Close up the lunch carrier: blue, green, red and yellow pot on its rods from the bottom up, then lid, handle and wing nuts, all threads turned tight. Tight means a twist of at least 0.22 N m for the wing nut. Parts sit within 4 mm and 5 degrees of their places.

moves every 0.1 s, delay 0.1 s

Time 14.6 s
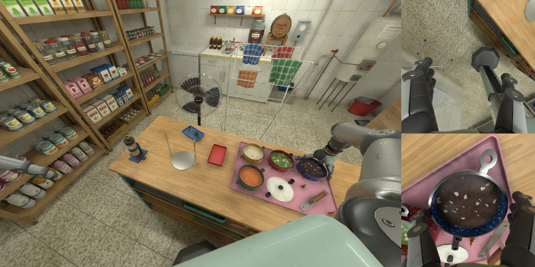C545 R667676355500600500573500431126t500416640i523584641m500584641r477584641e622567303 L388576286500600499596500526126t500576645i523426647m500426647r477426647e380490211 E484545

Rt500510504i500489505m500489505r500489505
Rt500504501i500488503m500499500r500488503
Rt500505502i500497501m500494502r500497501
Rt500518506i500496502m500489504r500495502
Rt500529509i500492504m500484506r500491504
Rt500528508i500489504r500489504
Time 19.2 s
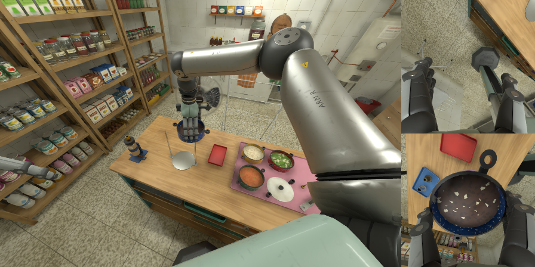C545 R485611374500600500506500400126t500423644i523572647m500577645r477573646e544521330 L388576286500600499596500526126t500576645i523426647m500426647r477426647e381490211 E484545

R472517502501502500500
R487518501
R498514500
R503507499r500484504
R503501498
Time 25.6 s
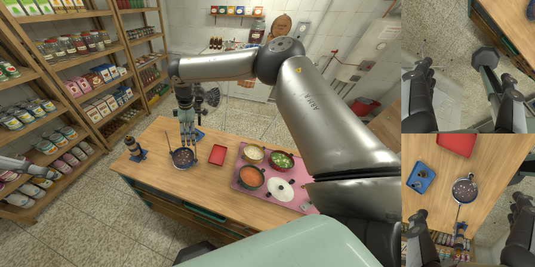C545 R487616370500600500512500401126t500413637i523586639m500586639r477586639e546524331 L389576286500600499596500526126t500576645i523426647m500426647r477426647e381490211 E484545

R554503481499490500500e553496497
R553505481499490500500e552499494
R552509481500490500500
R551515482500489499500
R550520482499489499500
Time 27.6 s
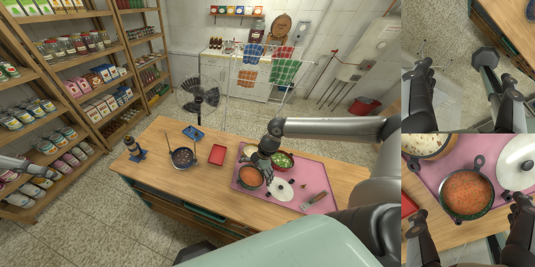C545 R572662341500600500573500431126t500413637i523586639m500586639r477586639e624552303 L388576286500600499596500526126t500576645i523426647m500426647r477426647e380490211 E484545

hold
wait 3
R498499499
hold
hold
R500500499
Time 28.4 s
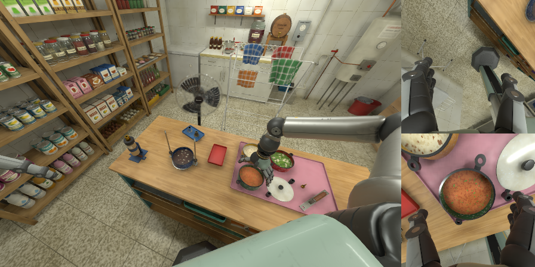C545 R571662341500600500573500432126t500413637i523586639m500586639r477586639e623552304 L388576286500600499596500526126t500576645i523426647m500426647r477426647e380490211 E484545

hold
hold
hold
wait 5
R500506500
R500514501
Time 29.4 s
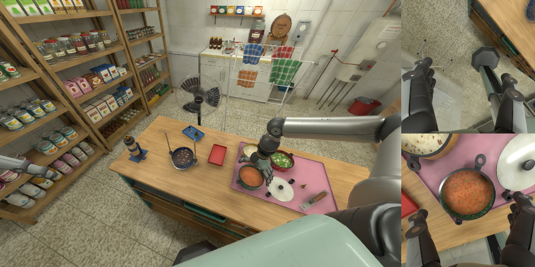C545 R571662341500600500573500431126t500413637i523586639m500586639r477586639e623552304 L388576286500600499596500526126t500576645i523426647m500426647r477426647e380490211 E484545

R500521501e495512505
R500524500
R499520499501501500500
R500514499
R500507499
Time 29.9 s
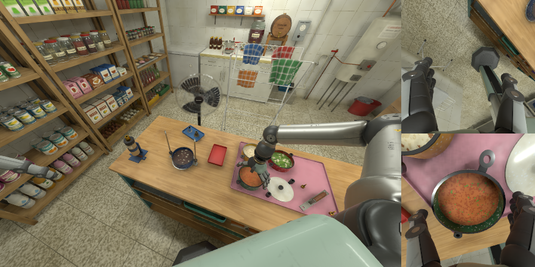C545 R571674342500600500572500431126t500413637i523586639m500586639r477586639e621557307 L388576286500600499596500526126t500576645i523426647m500426647r477426647e380490211 E484545

hold
hold
hold
Rt500502502i500496503m500498502r500496503
Rt500505504i500493505m500494504r500493505
Rt500509506i500490506m500491506r500490506
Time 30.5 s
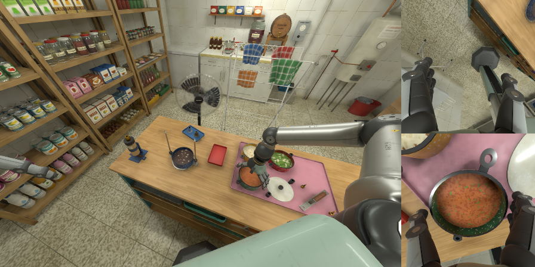C545 R571675342500600500572500431126t500413638i523584641m500585640r477584641e620558307 L388576286500600499596500526126t500576645i523426647m500426647r477426647e380490211 E484545

Rt500511506i500489505m500489506r500489505
Rt500512504i500488503m500489504r500488503
Rt500508502i500495501m500501499r500496501
R500500499t500502501i500497501m500498501r500497501
Rt500513506i500492504m500492504r500491504
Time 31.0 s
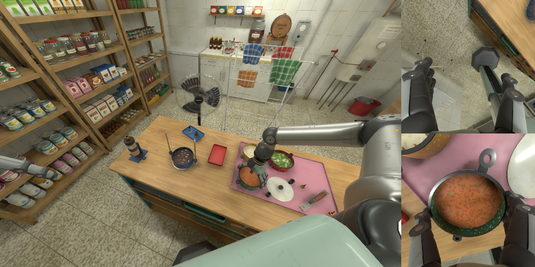C545 R571675342500600500572500431126t500422642i523573646m500579643r477573646e620558307 L388576286500600499596500526126t500576645i523426647m500426647r477426647e380490211 E484545

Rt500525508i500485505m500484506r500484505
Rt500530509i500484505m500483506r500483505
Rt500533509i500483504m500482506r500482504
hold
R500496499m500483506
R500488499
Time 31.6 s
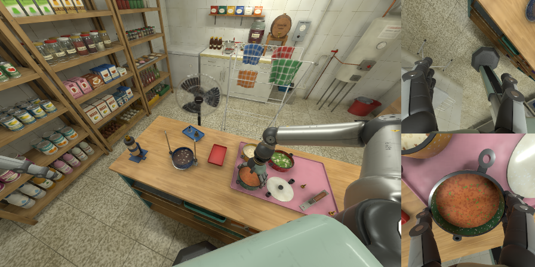C545 R571675342500600501572500431126t500421643i523571647m500576645r477571647e620558307 L388576286500600499596500526126t500576645i523426647m500426647r477426647e380490212 E484545

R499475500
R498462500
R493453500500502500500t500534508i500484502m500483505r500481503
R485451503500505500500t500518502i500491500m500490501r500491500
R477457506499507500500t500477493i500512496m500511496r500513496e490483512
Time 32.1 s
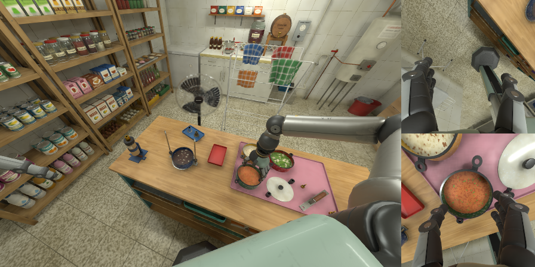C545 R569657343500600501571501429090t500452652i523554650m500559651r477554650e623554304 L388576286500600499596500526126t500576645i523426647m500426647r477426647e380490212 E484545

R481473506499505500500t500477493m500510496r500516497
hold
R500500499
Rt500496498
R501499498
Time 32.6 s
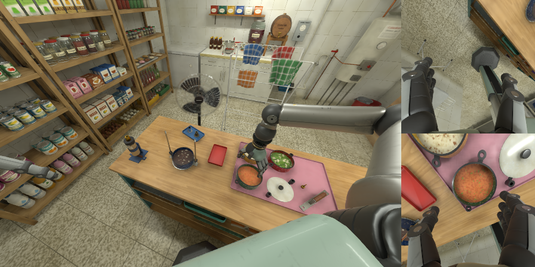C545 R564649344500600500567500425118t500432645i523567647m500568647r477568647e621549307 L388576286500600499596500526126t500576645i523426647m500426647r477426647e381490211 E484545

Rt500500499i500499500m500499500r500498500
R502505499500499500500t500497500i500503500m500502500r500502500
R505512498500497500500t500494500i500506500m500506500r500506500
R510521497500495500500t500493499i500509498m500509498r500509498
R513529496500494500500t500491497i500510497m500510496r500510496
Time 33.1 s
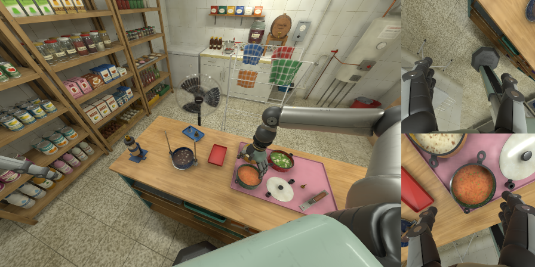C545 R565652344500600500569500428126t500427645i523572646m500572647r477572647e621550307 L388576286500600499596500526126t500576645i523426647m500426647r477426647e381490211 E484545

R513527496500494500500t500489494i500511494m500510494r500510494
R509519496501496500500t500488494i500510494m500510494r500510494
R505510497501498500500t500491495
hold
R500500499
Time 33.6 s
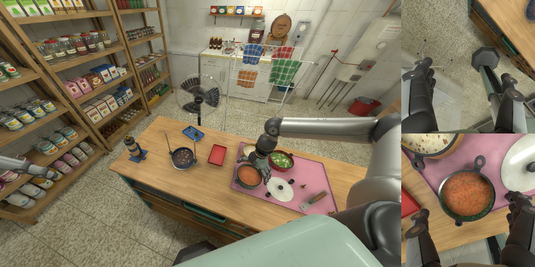C545 R570663343500600500574500433126t500414639i523585640m500585640r477585640e622555305 L388576286500600499596500526126t500576645i523426647m500426647r477426647e380490211 E484545

hold
hold
hold
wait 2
R499506499
R498513500
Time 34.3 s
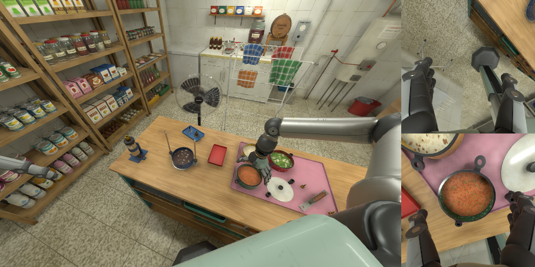C545 R570664343500600500574500433126t500412637i523586639m500586639r477585640e622555305 L388576286500600499596500526126t500576645i523426647m500426647r477426647e380490211 E484545

R499519500
R499522500
R500520499
R500514499
R500507499
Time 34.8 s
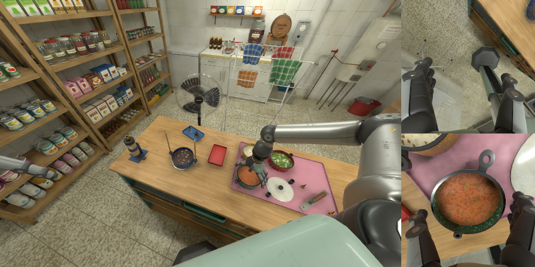C545 R569674343500600500574500433126t500412637i523586639m500586639r477585640e619558308 L388576286500600499596500526126t500576645i523426647m500426647r477426647e380490211 E484545

R500501499
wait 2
Rt500502501m500499501r500498501
Rt500505503i500496503m500495503r500495503
Rt500509505i500493505m500492505r500492505
Rt500511506i500490506m500489506r500489506
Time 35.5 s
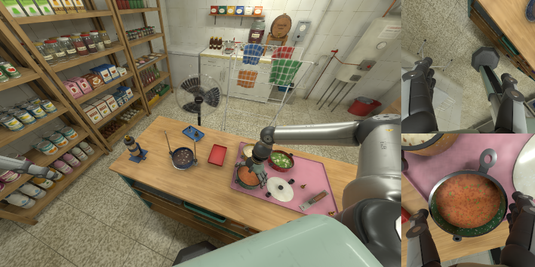C545 R569675343500600500574500433126t500415639i523584640m500583641r477583641e619559309 L388576286500600499596500526126t500576645i523426647m500426647r477426647e380490211 E484545

Rt500510505i500488505m500489504r500489504
Rt500508504i500488504m500501500r500490503
Rt500504502i500498501m500496502r500500501
Rt500516506i500496502m500490504r500496502
Rt500526508i500490504m500483506r500489504
Rt500525507r500487504
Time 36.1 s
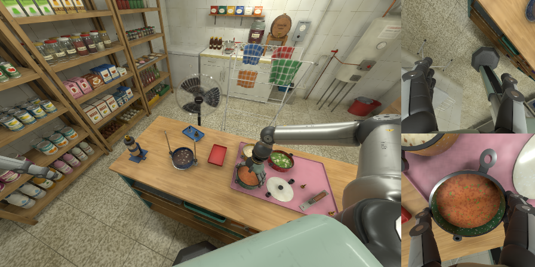C545 R569675343500600500574501433126t500423643i523574646m500578644r477574646e619559309 L388576286500600499596500526126t500576645i523426647m500426647r477426647e380490212 E484545

R500499498t500530508i500483506m500477508r500482506
R500492498
R500483499r500483505e502491499
R499469500i500485504e505486496
R497456500500501500500e507486493
R490449502500503500500e504485497
